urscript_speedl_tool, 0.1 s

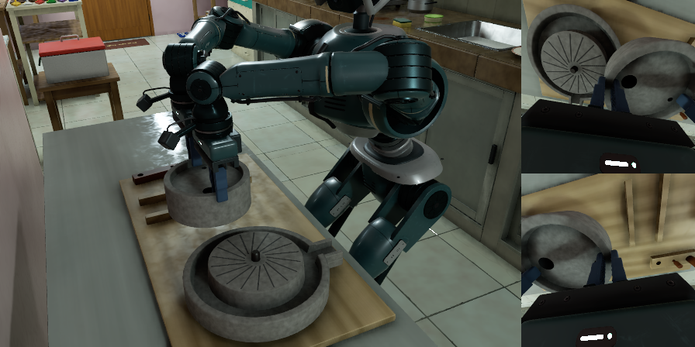R -152 441 880, 1 100 0, -41 0 91, 12. L -89 442 738, 2 100 0, -40 0 91, 12. Base. Camera 637, -1 48 88, 100 3 0

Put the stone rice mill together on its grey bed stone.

speedl(in_tool([0.000, 0.000, 0.000, 0.00, 0.00, 0.00]), a=5) # right
rq_move(254) # right
speedl(in_tool([0.000, 0.000, 0.000, 0.00, 0.00, 0.00]), a=5) # left
rq_move(255) # left
set_base([0.000, 0.000, 0.00])
